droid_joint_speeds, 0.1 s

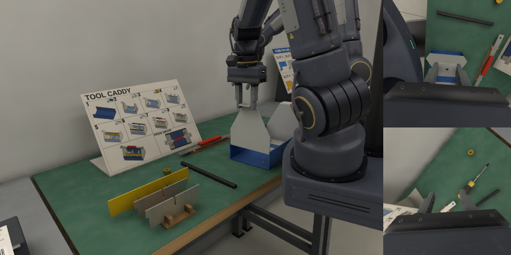R joints -38 14 -52 115 -24 24 -119, 480 -322 1070, 48 -14 -87, -75 -58 -32, 58. L joints -42 21 0 116 -18 57 -47, 312 20 1063, 1 -1 -100, 98 -17 1, 40. Torso joints 576. Base. Camera -2 778 1253, 55 -78 -30, -83 -55 -6

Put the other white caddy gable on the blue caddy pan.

[0.00, 0.00, 0.00, 0.00, 0.00, 0.00, 0.00, 0.47, 0.03, 0.14, -0.03, 0.10, -0.06, -0.25, 0.04, 0.73, 0.000, 0.000, 0.000, 0.00]
